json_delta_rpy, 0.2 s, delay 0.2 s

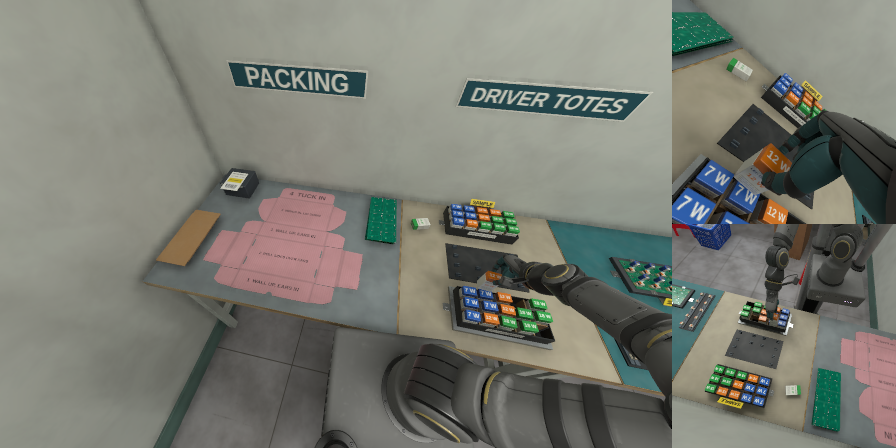R 362 -250 143, 1 8 -100, 98 -18 -1, 13, tips 13 21 104, 13 56 106, 6 37 60. Base. Camera 15 167 753, 62 7 -78, 12 -99 0

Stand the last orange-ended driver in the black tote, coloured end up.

{"arm": {"position": {"x": -9.7, "y": -37.5, "z": -0.6}, "rotation": {"roll": 9.0, "pitch": -1.0, "yaw": 1.8}, "grip": 0.12}}
